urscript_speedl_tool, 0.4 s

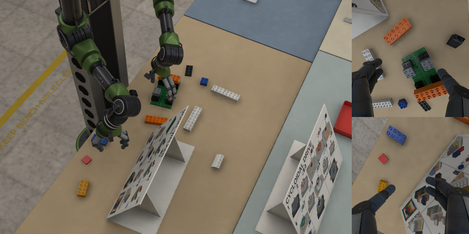R -211 1382 846, -1 100 1, 96 0 28, 63, tips 0 -40 145, 12 40 146, -12 40 146. L -30 1428 1163, 4 99 -13, -63 13 77, 116, tips 0 67 145, 12 -66 147, -12 -66 147. Base. Camera 1536, 2 82 58, 100 -2 0

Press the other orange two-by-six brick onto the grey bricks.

speedl(in_tool([-0.020, -0.021, -0.010, -0.01, 0.00, 0.09]), a=5) # right
rq_move(128) # right
set_thumb([0.000, 0.000, 0.000]) # right
set_index([0.000, 0.000, 0.000]) # right
set_middle([0.000, 0.000, 0.000]) # right
speedl(in_tool([0.046, -0.049, 0.025, 0.07, 0.15, 1.55]), a=5) # left
rq_move(20) # left
set_thumb([0.000, 0.000, 0.000]) # left
set_index([0.000, 0.000, 0.000]) # left
set_middle([0.000, 0.000, 0.000]) # left
set_base([0.000, 0.000, 0.000])
